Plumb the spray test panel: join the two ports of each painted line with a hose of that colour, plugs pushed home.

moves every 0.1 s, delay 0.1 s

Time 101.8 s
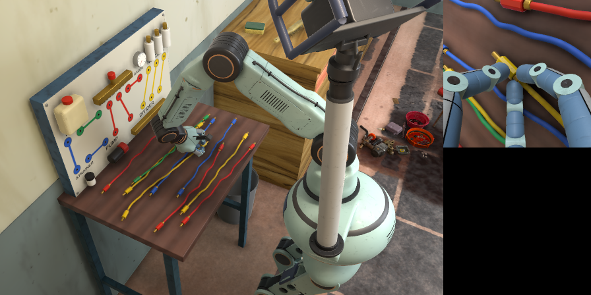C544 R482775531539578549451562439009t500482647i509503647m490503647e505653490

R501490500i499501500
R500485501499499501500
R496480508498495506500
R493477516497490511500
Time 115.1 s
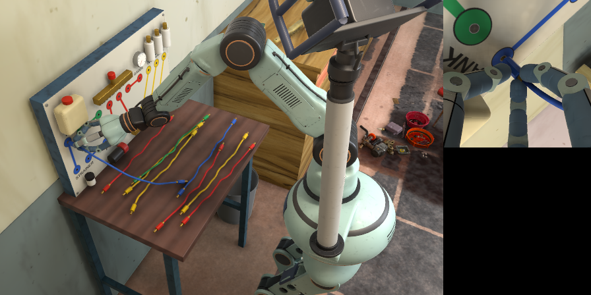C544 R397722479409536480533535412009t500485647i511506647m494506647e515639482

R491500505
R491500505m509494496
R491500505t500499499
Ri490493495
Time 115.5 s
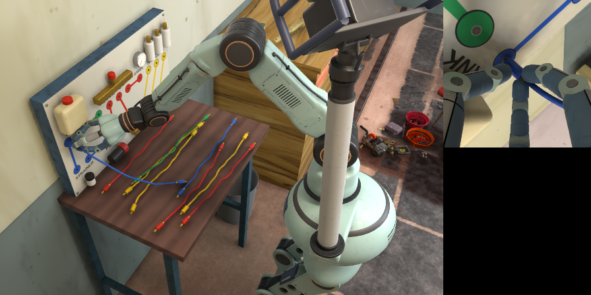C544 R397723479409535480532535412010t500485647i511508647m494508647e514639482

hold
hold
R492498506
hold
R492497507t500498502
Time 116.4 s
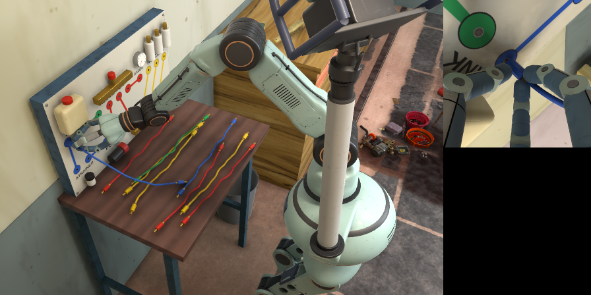C544 R397722479408535480532534412012t500484647i511509648m494509648e514639482

Rt500495500
hold
R492496507
R493495508
R493494508
R493494509t500502499
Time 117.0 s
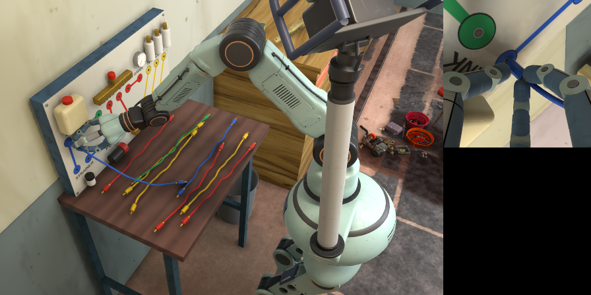C544 R397722479408535480532534412012t500484647i511510648m494510648e514639482

hold
R493494508t500501499
Rt500497500
Rt500493501
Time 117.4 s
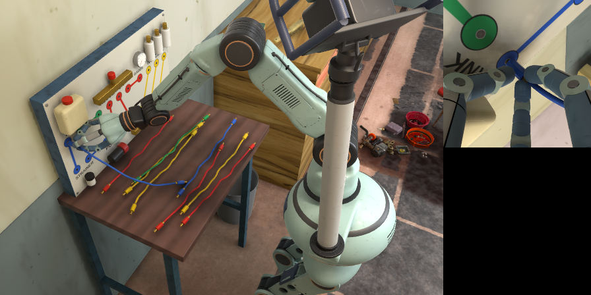C544 R397722480408535480532534412010t500488645i511510648m494510648e515639483

Rt500488503
R492493508
hold
R492494506t500504500
Rt500509499
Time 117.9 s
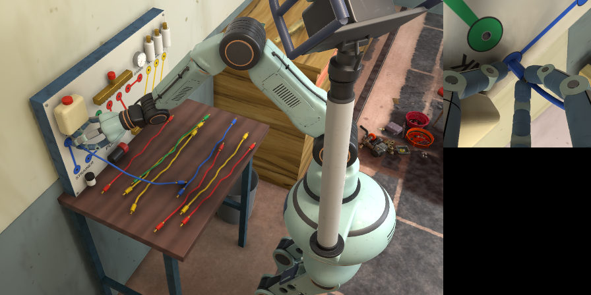C544 R396722481408535480532534411016t500481647i512511648m494511648e515639483

R492494505t500512498
Rt500509497
R493495503t500503498
Rt500496499
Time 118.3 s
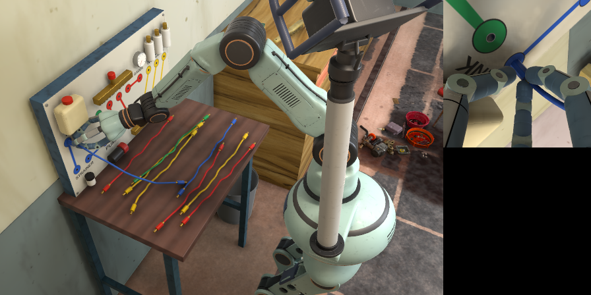C544 R396721482408534480532533411010t500492645i511512648m494513649e515639483

Rt500493502i501496498m498493497
Rt500489503i504497498m489496497
R494496502t500489503i505497498m488496497
R497497500t500490501i505496498m490498497
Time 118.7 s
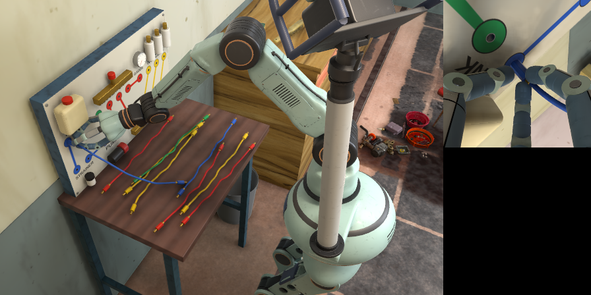C544 R396721482408534481531534411015t500485646i514511647m488509646e514639483

R501497499t500493501i503498499m497500500
R503497499i500500501m501500501
R505497499
R508497500m502500501
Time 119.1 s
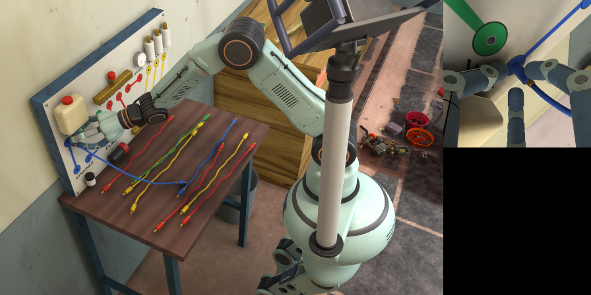C544 R396722482408535480532534411023t500480647i517508646m483509646e515639483

R510496500
R510494501t500501500
R510494501
R513493501501499500500t500503500
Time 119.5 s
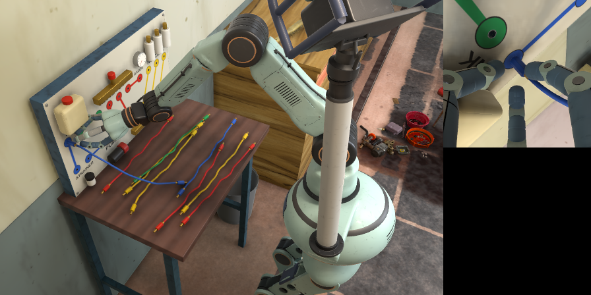C544 R399720482408535480532534412023t500478648i516508647m484509647e518636483

R519492501
R525493502500503496500t500503499
R530495503497508491500t500503499
R529501505495513485500
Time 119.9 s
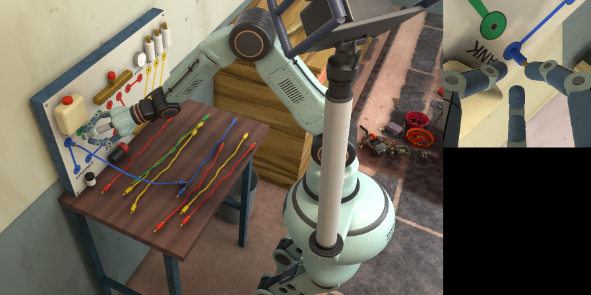C544 R408718483409538482531532411021t500481647i516508647m484509647e525630482

R524506506493517481500
R521509505492519480500
R520510504493519480500
R520511503493519480500
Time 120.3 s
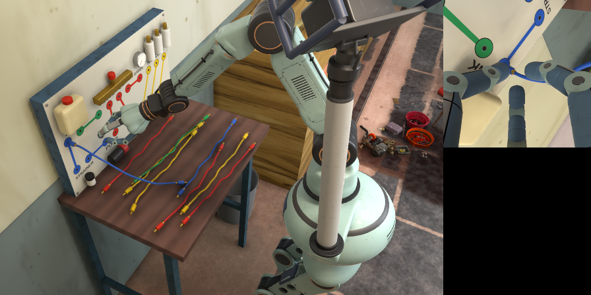C544 R419721486420560498514516402020t500482647i516508647m485509647e533624478

R520512502493521480500
R520513501494522481500
R522515499495523481500
R523516498496524481500
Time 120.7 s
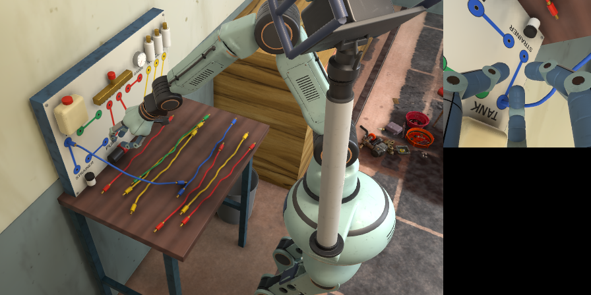C544 R429727488443581514486507401020t500482647i516508647m485509647e533624474

R524516497497524482500
R524517497497524482500
R524518496497525482500
R524518496497525482500
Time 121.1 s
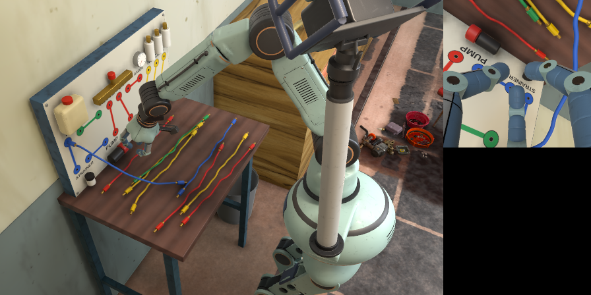C544 R440734487474593525454511412020t500482647i516508647m485509647e527627472

R525518495498524483500
R525519495498524483500
R525521495498524482500
R524526495498524482500
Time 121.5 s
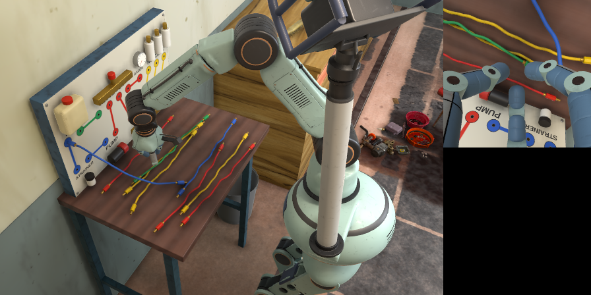C544 R454743485512596525427526437020t500482647i516508647m485509647e518634471

R522530496498523484500
R515531497499515490500
R506529499500506495500
R501521500
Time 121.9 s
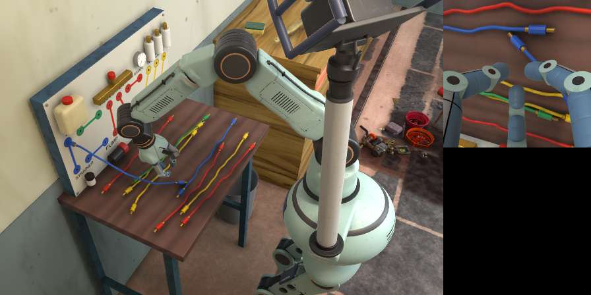C544 R461755483532593519420538454020t500482647i516508647m485509647e508644472

R500513500
R500505500499499501500
hold
hold
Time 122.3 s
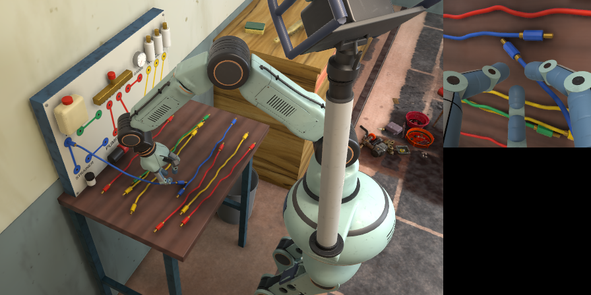C544 R461760483533593519420538454020t500482647i516508647m485509647e507646472

hold
R501503501501501500500
R504507503
R507511504500501499500
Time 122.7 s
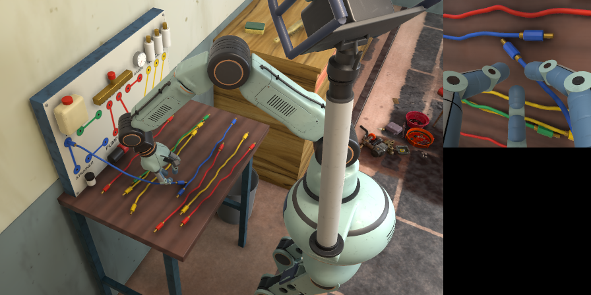C544 R462762484533592519419538455020t500482647i516508647m485509647e507646473

R509514505500501499500
R509516506501502499500
R508516505501502499500
R505514502
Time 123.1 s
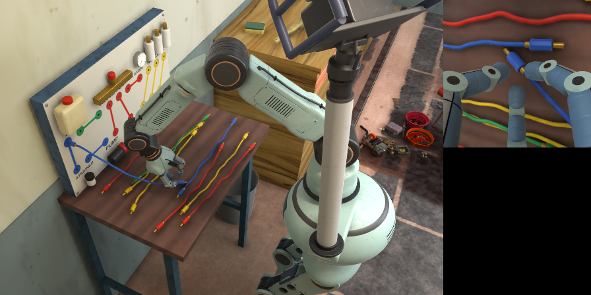C544 R465767486535592519419540457020t500482647i516508647m485509647e505649474

R501510500
R499507500
R499505500
R500503500
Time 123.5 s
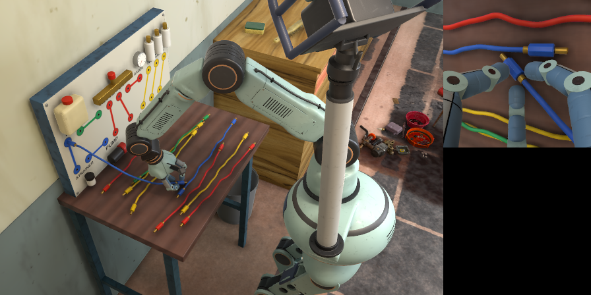C544 R466771486535592519419540457020t500482647i516508647m485509647e503651474

hold
hold
Rt500502500i493497500m506497500
Ri490495497m510494497
Ri489494496m511494496
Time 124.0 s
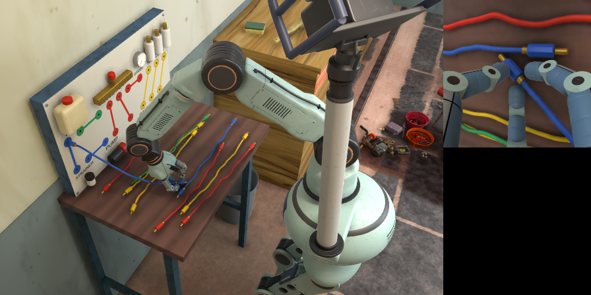C544 R466771486535592519419540457015t500483647i513507647m487507647e503651474

Ri490494495m510494495
Ri487494493m513494493
Rm513496493
Rt500502499i488497493
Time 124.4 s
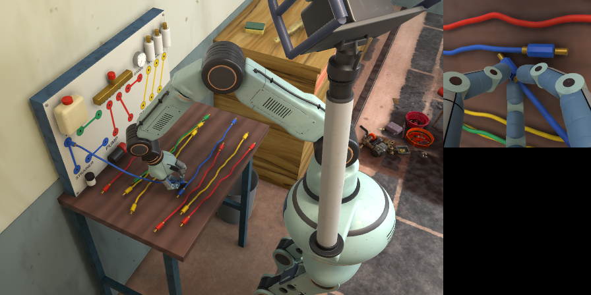C544 R466771486535592519419540457007t500484647i509502645m491502645e503651474

Rt500503499i489498494m512498494
Rt500504499
Rm511498494
hold
hold
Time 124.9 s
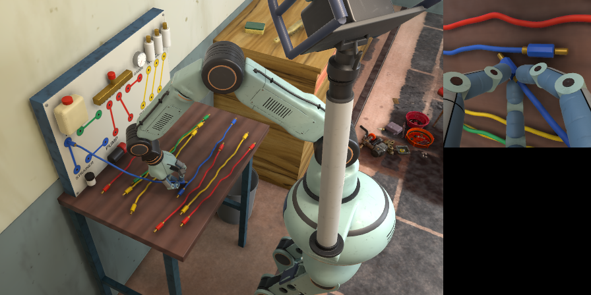C544 R466771486535592519419540457006t500485647i509502645m491502645e503651474

R500497500
R500494500500501500500
R500489500
R499484500500499500500
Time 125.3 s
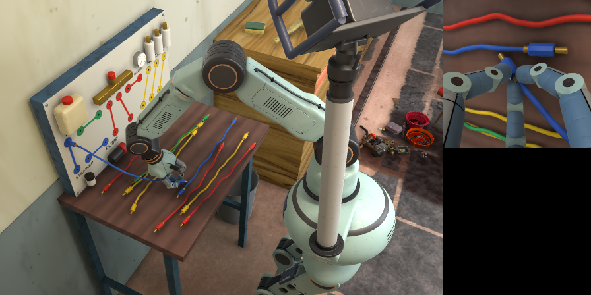C544 R466769486535592519419540458006t500485647i509502645m491502645e504649474

R491479504503491501500
R483477509506483503500
R476478511508478505500
R472479513508476507500
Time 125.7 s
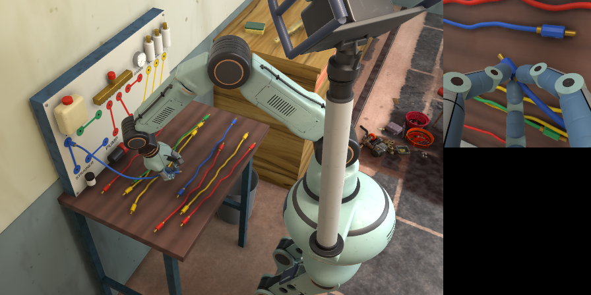C544 R459759490526591532428540444006t500485647i509502645m491502645e508645472

R471481514507475508500
R470482514506474508500
R469483513504474509500
R468484512502475511500
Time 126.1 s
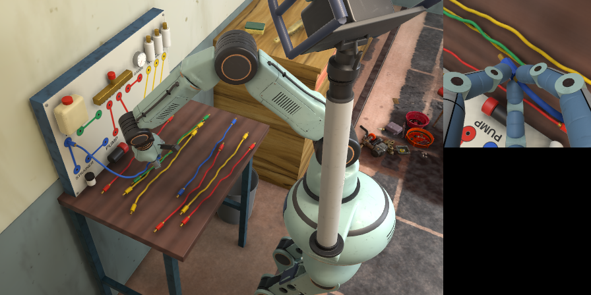C544 R443751496496590544452537420006t500485647i509502645m491502645e512640471

R469484512500475512500
R470485510499474512500
R471487509497475512500
R472490507495476513500
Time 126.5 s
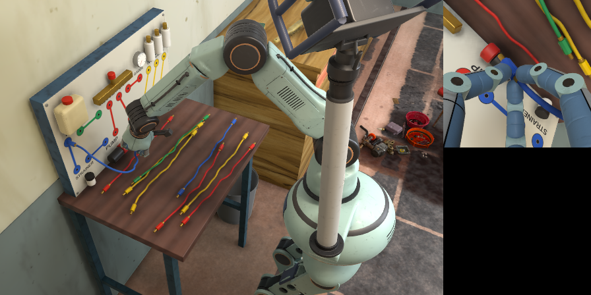C544 R430745500469588536476529407006t500485647i509502645m491502645e517635475

R475493505493477515500
R478497501493478516500
R481501496494480519500
R484508489495482521500
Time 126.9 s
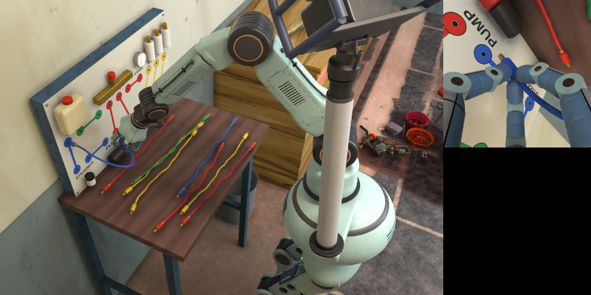C544 R420743499440579513502518402006t500485647i509502645m491502645e519634481

R486515480496483524500
R488518476498486526500
R490520472500489527500
R491520467502490528500
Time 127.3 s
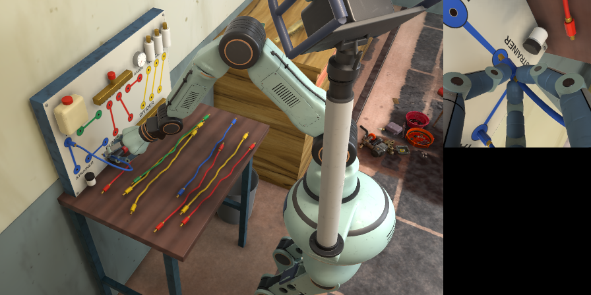C544 R413749488415553495517518403006t500485647i509502645m492502645e512642484

R489518460503491530500
R485513459504493529500
R481508477503496519500
R479504498
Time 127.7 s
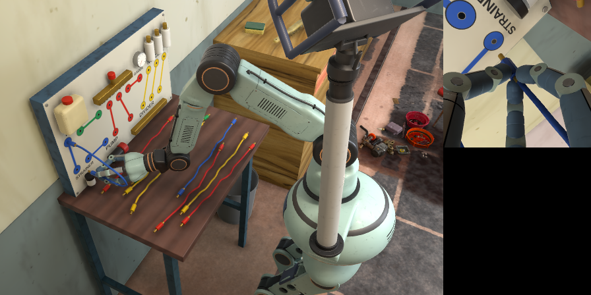C544 R405753474403518486518530406006t500485647i509502645m492502645e499660481

R484501507
R492500506
R497500503
hold
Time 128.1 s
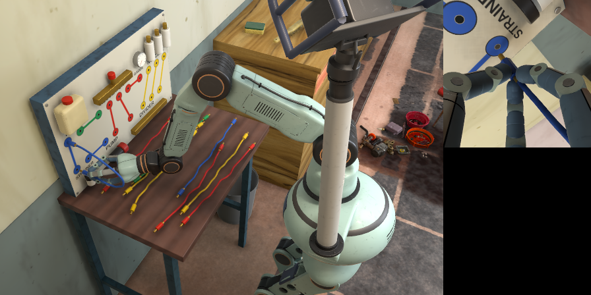C544 R402753476402517486518530406006t500485647i509502645m492502645e497663482

R500501500
hold
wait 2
R498501501
R497502502
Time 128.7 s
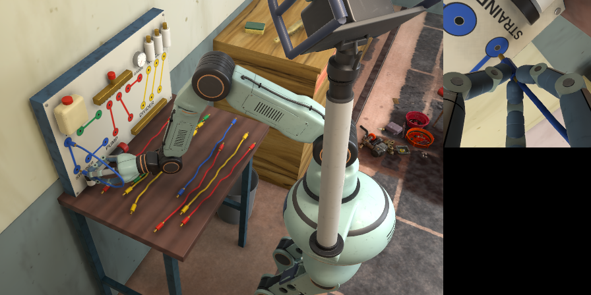C544 R402754476402518486518530406006t500485647i509502645m492502645e497663482

R496502503
R495501503
R494500503
R494499503
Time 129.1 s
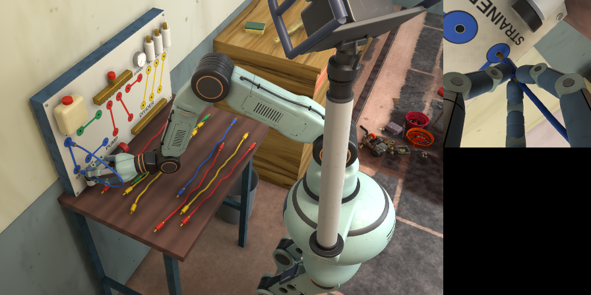C544 R399754477403518486519530406006t500485647i509502645m492502645e497664483

R496499502
R497500501
hold
hold
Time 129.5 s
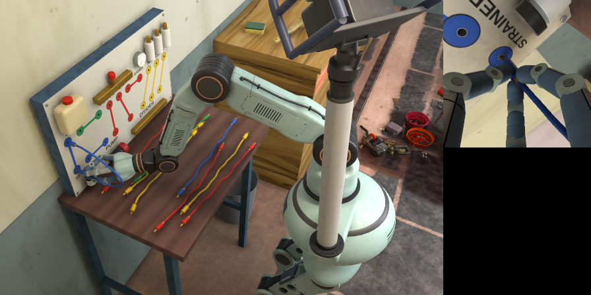C544 R399754477403518486519530406006t500485647i509503645m492503645e497665483

Rt500499499
hold
R498499501t500498499
hold
R497498502t500501500
R495497504
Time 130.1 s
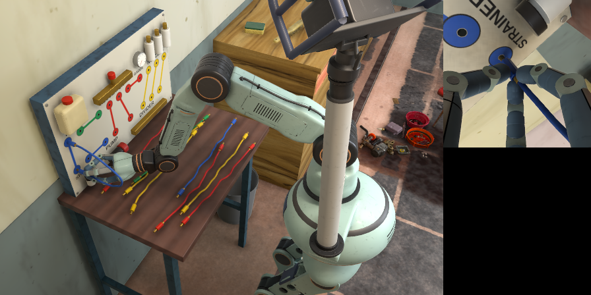C544 R398754477403518486519530406007t500483646i509503645m492503645e497665483

R494497505
R493497506500500501500
R494498506
R493498506
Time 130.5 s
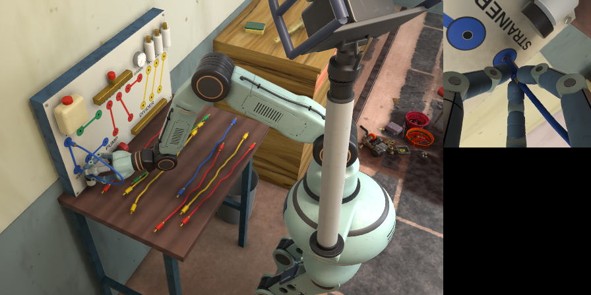C544 R398753479403518486519530406007t500485646i509504645m492504645e497665484

R492498506i489495494m510495494
R491498507i489494494
R490498508i489494494
R489497508
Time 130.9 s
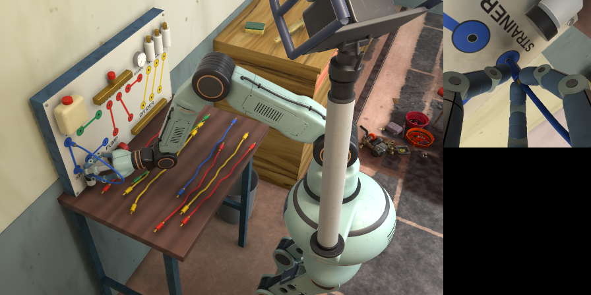C544 R397753480403518485520530407009t500485646i509507645m492507645e497665485

hold
hold
hold
R489499505
R489499504
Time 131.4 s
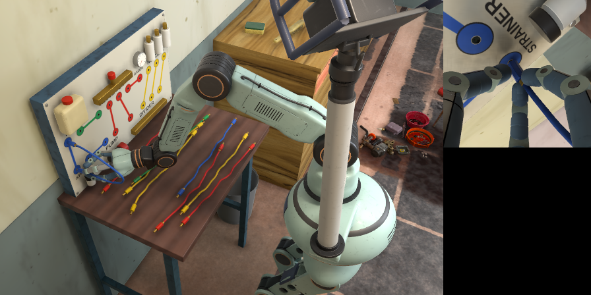C544 R397753480403518485520530407011t500485646i509509645m492509645e497665485

R488498504
R489498504
R492499503
hold
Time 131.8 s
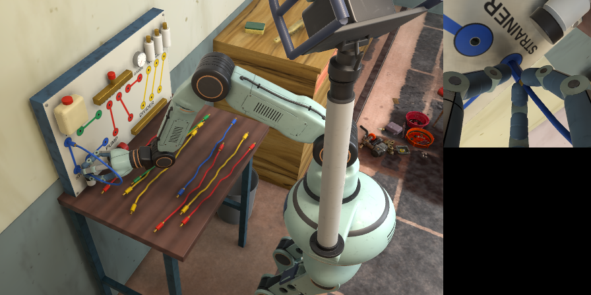C544 R396753480403518485520530407010t500485646i509508645m492508645e497665485

hold
Rt500498501i507501502m492501502
R494499503i509501502m491502502
R496499502t500498500i509501502m490501502
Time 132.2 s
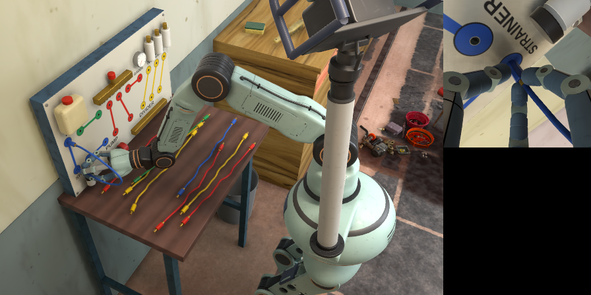C544 R395753480403517486519530406016t500483647i511511645m487509646e497665485

R499501500i508499503
R503501498i504499501m499500500
R507500497i499499500m502500500
R508499499i497500499
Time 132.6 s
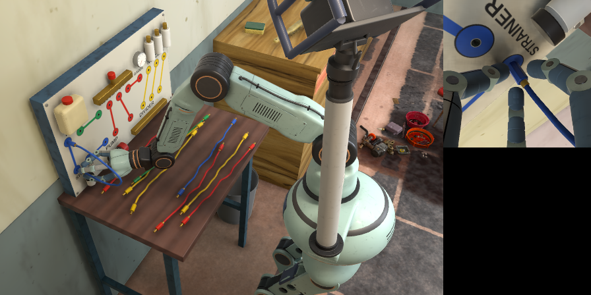C544 R396753480402517486518530406023t500482646i519509647m483509647e497665484

R509499501
R510498501
R513497501499500500500
R518497501
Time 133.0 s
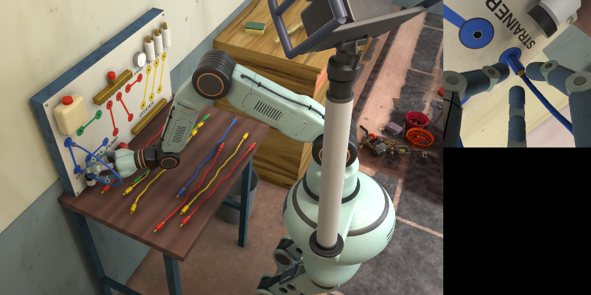C544 R401752480402517486518529406020t500482646i516509647m484509647e498663485

R522497502501499500500
R527497505508493500500
R531498510515486501500
R528499514520482501500
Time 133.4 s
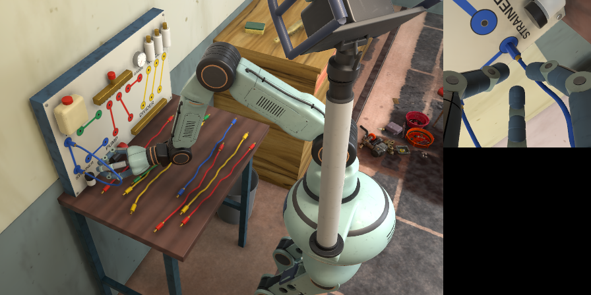C544 R414751483405519476530543415020t500482646i516509647m484509647e502658490

R523500515522480501500
R520501515523479501500
R519502515523479501500
R519502516523479501500
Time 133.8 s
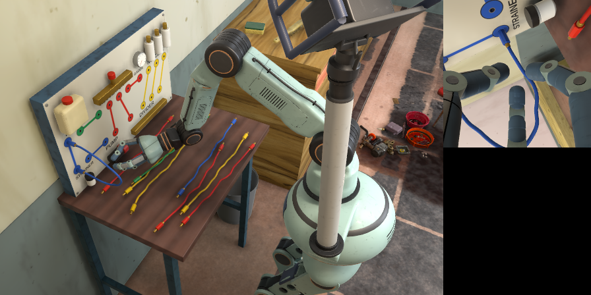C544 R422752488413527459548566442020t500482646i516509647m484509647e508655501

R518502515522479501500
R518502516523479501500
R517502515523479501500
R517502515522479501500
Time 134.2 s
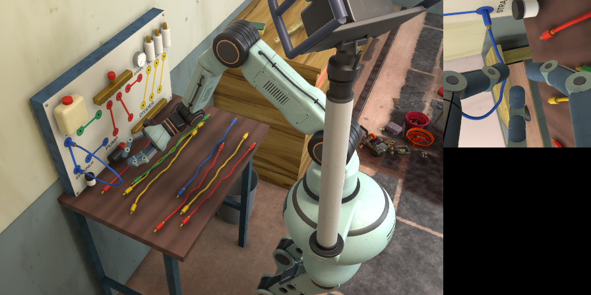C544 R430753494427541445558580484020t500482646i516509647m484509647e513652506

R517502515522479500500
R518502515522479500500
R517505515522479501500
R515510514522479501500
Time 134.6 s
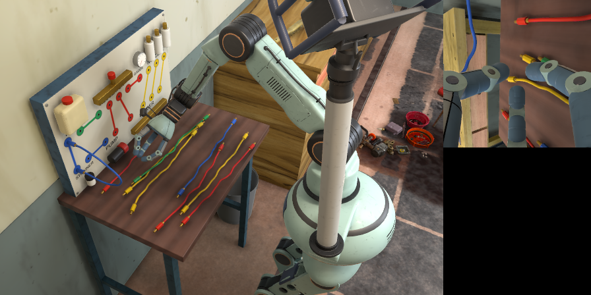C544 R438755501444559441554579528020t500482646i516509647m484509647e517649508

R513515511521480500500
R507521505515486500500
R500525499508493500500
R497520496502498500500
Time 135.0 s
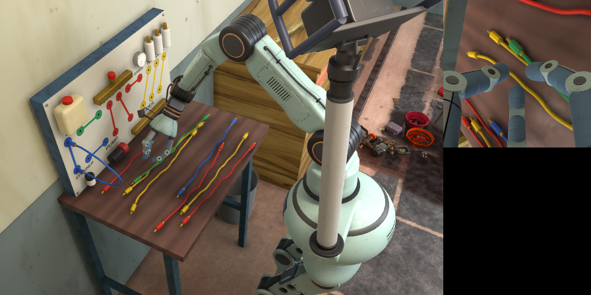C544 R441764504456571445544570555020t500482646i516509647m484509647e515652508

R497512497
R499505499499501500500
hold
hold
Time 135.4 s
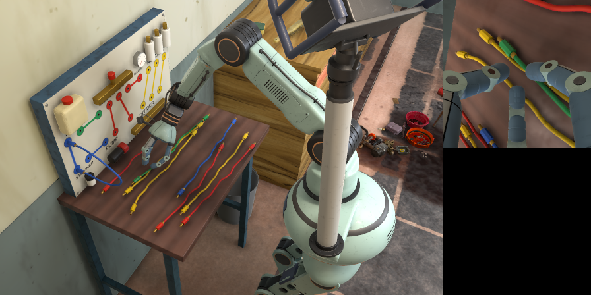C544 R441767503455571445545571555020t500482646i516509647m484509647e513654509

hold
R497501496
R494502493
R490503489
R488503485
